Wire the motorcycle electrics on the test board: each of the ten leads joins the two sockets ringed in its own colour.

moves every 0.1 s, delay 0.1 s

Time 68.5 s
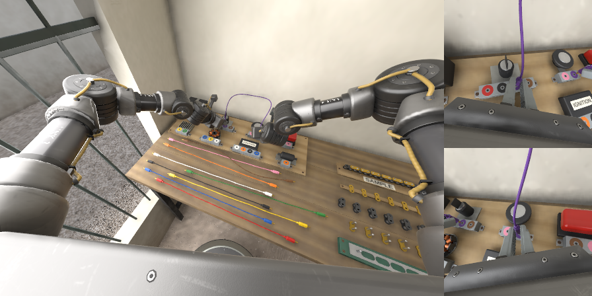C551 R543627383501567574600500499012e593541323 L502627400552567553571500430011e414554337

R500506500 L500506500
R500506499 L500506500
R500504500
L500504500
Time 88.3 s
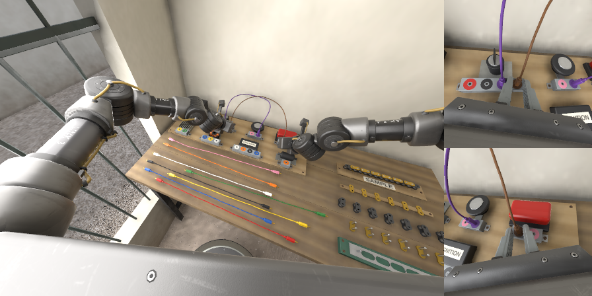C551 R570629370501567574600500499022e624546305 L508629396542567561582501443021e423555338

R499476480498498499500e502476497 L492476482498505508500
R499471476497498498500 L492470479496509514500
R500468478496497496500 L494468480494513520500e516451499
R499470482494496496500 L496471482493515523500e527449497
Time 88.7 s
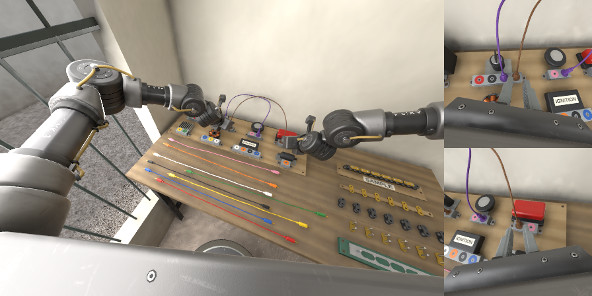C551 R570617362500570571600496503022e624536304 L505617389535578552572513432021e424541339

R498474485491494494500 L494475486492516525500
R497480485489493493500 L489480488492516526500
R496484485486491490500 L481484489492516526500
R494488485484490489500 L474488490492516526500
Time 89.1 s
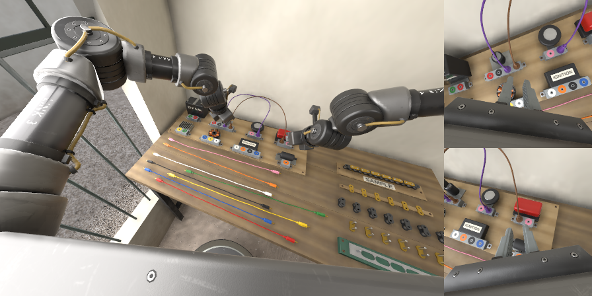C551 R569610356501579561599489513022e620523304 L501610384518590539551525418021e435524336

R492492484482488488500 L468493492492516526500
R491496483480487487500 L464496493492516526500
R491499483479486486500 L461499494493516525500
R491500484478485485500 L458500494493516525500
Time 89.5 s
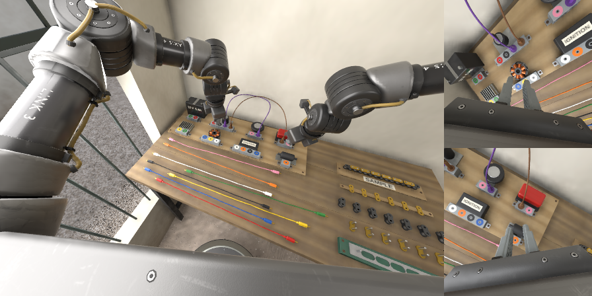C551 R565608349509593536590477537022e611514307 L485608381490596527518529406021e444517333

R490502484478485485500e459484516 L456502495493516524500
R489503483477485484500e455488518 L455504495493515524500
R490506483477485484500e452495519 L454506496493514523500
R490509484478485485500 L454508497493514522500
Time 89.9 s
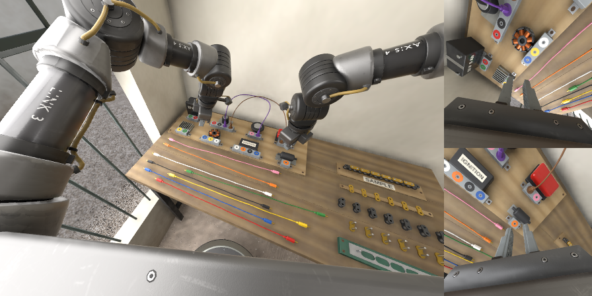C551 R562609343522597513576475560022e594510314 L470610379467592524492522403021e450516332

R491513485478485485500 L454512498494513521500
R492516485478485485500e438506517 L454516499494512520500
R492521486477484485500e434513516 L453521500495511518500
R493525488478485485500e435523514 L453525502496511516500
